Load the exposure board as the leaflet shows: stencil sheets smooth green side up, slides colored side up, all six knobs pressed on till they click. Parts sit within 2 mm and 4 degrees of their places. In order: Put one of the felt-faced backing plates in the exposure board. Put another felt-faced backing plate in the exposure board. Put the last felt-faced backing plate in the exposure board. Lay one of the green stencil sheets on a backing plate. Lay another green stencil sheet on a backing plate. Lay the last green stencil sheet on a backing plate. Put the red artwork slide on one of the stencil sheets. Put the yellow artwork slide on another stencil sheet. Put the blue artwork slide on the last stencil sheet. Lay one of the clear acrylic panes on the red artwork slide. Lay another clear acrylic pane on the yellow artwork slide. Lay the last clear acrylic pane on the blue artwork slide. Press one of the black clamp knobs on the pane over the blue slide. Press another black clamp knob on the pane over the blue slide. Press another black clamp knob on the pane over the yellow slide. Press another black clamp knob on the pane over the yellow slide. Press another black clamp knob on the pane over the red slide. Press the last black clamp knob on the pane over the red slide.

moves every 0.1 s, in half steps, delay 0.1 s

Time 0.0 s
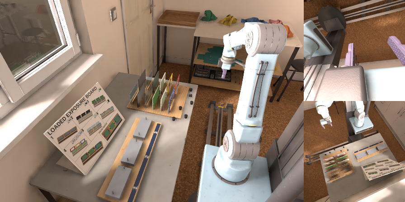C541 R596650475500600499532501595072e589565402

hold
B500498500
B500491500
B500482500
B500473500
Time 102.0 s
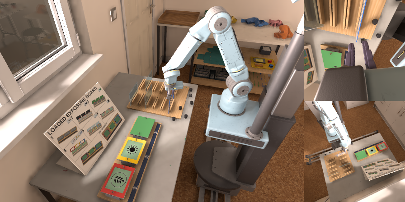C541 R526688492502597522600498503018e573573478

R520510554472542507500
R515522538480530504500
R509534522488518501500
R503530508
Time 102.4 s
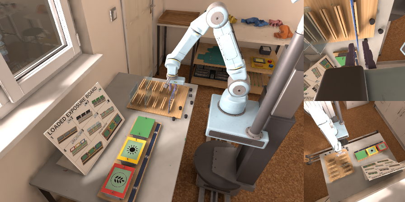C541 R530692504501600501596500470018e574574493

R501518503499502502500
R502508501
R500504500
hold
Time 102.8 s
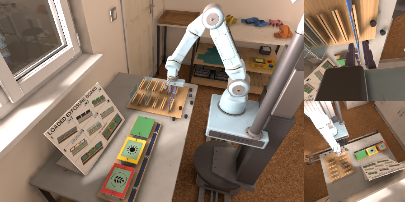C541 R531695504500600500595500469018e572575494

hold
hold
R500502500
R500508500
R501518498
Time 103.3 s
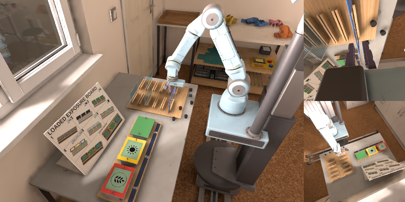C541 R531696504500600500595500469018e571575494

R501526498
R500530500
R500528500
R503520499
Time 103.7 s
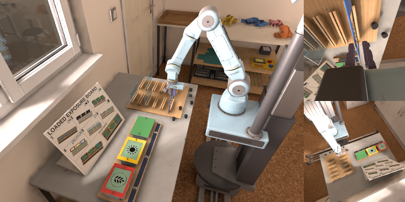C541 R531702504500600500595500469018e566578495

R503510499
R503504499
hold
hold
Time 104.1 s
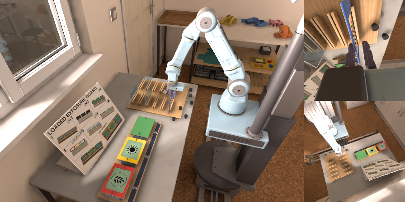C541 R531704504500600500595500469018e565579495

hold
R500500500500500500482
hold
hold
hold
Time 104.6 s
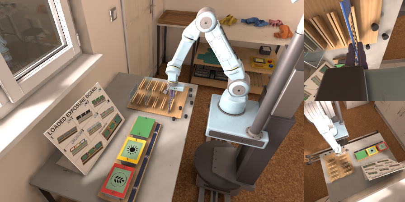C541 R531704504500600500595500469002e565579495

hold
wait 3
R500494500
R500482500
R500458500
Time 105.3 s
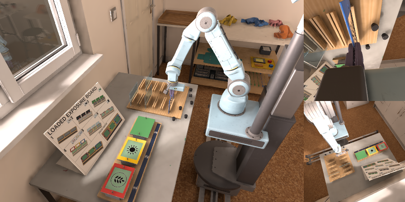C541 R531703504500600500595500469001e566579495

R500426500500498500500
R500400500498492504500
R497390501498482508500
R497404501500468513500
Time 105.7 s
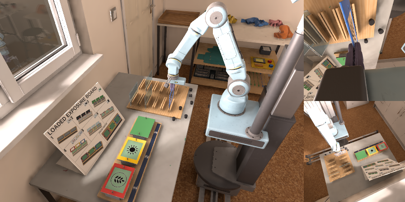C541 R531688504499600500596501471001e578571492

R494428499501452521500
R493458497501444525500
R489482490504440529500
R480496481506440529500
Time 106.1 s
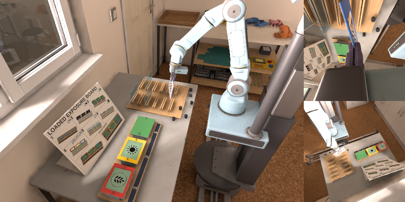C541 R530672504485599497599515503001e594565490

R466498475510442529500
R451498472512442530500
R438498472516446532500
R425498477518448531500
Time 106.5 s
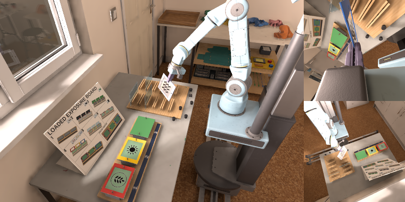C541 R521672498463593492578535551001e595565494

R417498478520450532500
R417498478525452532500
R420496477526454533500
R427496472529458532500
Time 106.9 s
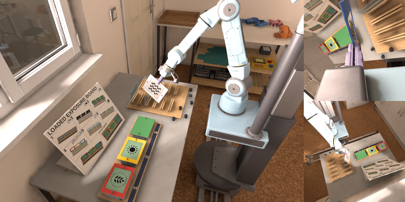C541 R504671493446584490544538581001e586570502

R438496468534460532500
R453496460536464531500
R465496452539466530500
R481498447542470527500
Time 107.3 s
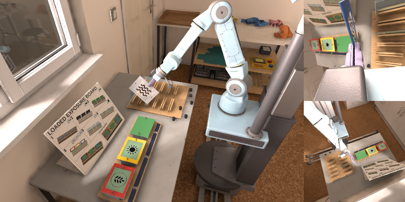C541 R493670487432573491514525596001e580572500

R496496440545472526500e481498433
R505496440544476524500
R512498439545480522500
R516498434546482520500
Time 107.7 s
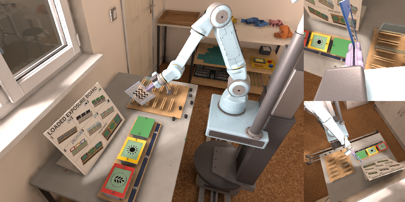C541 R491670473420559498489488599001e575571483

R520498432550484520500
R518502431553484519500
R512516430558486517500
R505536438561488516500
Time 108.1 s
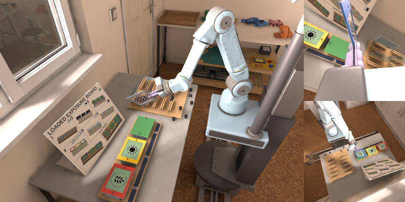C541 R494670459412546508481450584001e571574466

R497558452562492514500
R492574465565494513500
R493586479565494512500
R495588491566496510500e426614404
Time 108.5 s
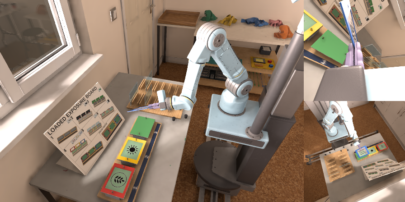C541 R494683449407530520483415550001e555591445

R498586499558500508500e440616413
R499586502550502506500e454614420
R500580500537500502500
R500564500521500501500
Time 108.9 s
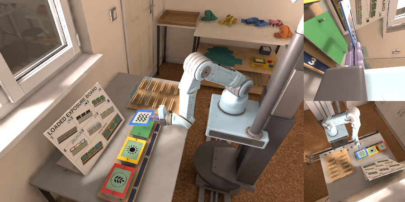C541 R493702449406515529487401510001e545615429

R502540501
R501522498503500499500
hold
R499502502
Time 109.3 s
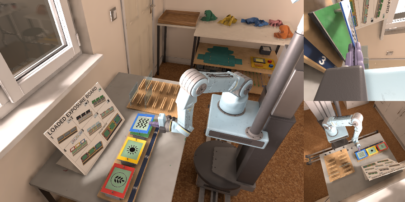C541 R494710449406513530487401504001e543622425

hold
hold
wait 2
R500502500
R501508503499502502500
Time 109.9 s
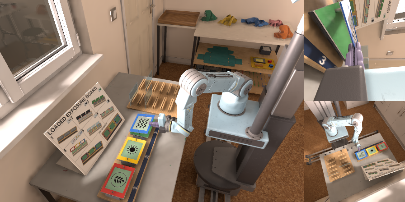C541 R493710449406513530487401504001e543622425

R501514503
R500518500
R500518500
R500514500
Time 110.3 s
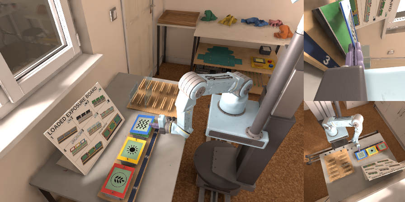C541 R494713449406513531488401505001e542626424

R500508500
hold
hold
R500500500500500500512
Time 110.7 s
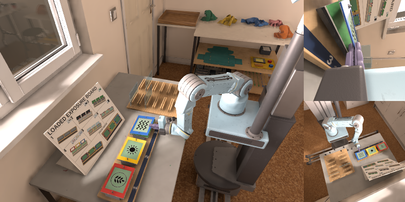C541 R494714449406513531488401505001e542627423

hold
hold
hold
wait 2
R505500498
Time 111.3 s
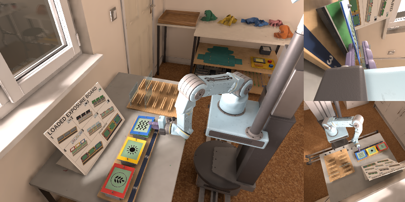C541 R494714449406513531488401505018e542627423

R516502494
R527500491
R534498490e512498484
R531492491496500498500
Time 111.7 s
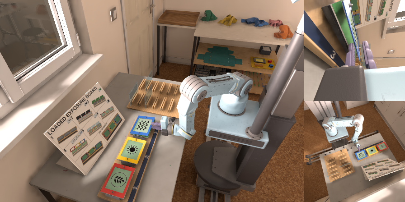C541 R498714448406513531488401505018e543627421

R520466494487500498500
R509438495479500499500
R503414499463500498500
R500402500449500495500e535366593
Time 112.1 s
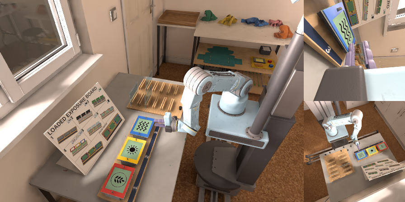C541 R502702446406519528487403521018e549611427

R500406500441500494500e544370608
R499420497435502491500e552388605
R500450500434506490500
R499478506433508488500
